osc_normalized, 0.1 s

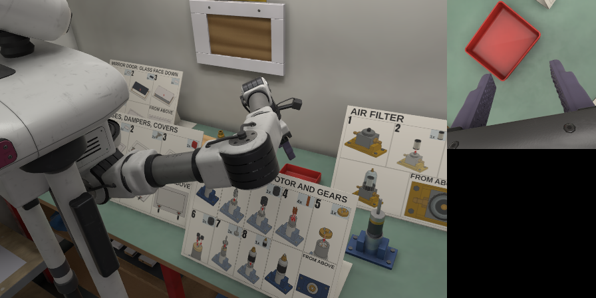R 733 -166 1007, 33 -20 -92, -52 -86 0, 62. Base. Camera -69 -676 1638, 61 58 -55, 65 -76 -9

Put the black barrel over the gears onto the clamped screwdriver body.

[0.026, 0.140, -0.014, 0.011, 0.039, 0.096, -0.12, 0.000, 0.000, 0.000]
